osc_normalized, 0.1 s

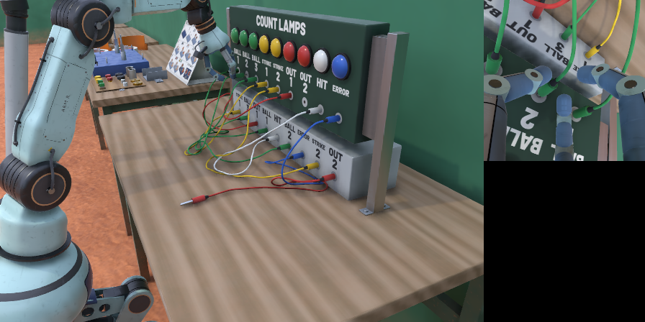R 564 215 191, 40 0 -92, -11 99 -5, 31, tips 0 -24 147, 21 12 147, -21 12 147. Base. Camera 113 -923 473, 35 83 -43, 91 -41 -3

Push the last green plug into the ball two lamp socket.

[-0.007, 0.001, 0.001, 0.000, 0.000, 0.000, 0.68, 0.000, 0.012, 0.003, 0.000, 0.000, 0.000, 0.000, 0.000, 0.000, 0.000, 0.000, 0.000]
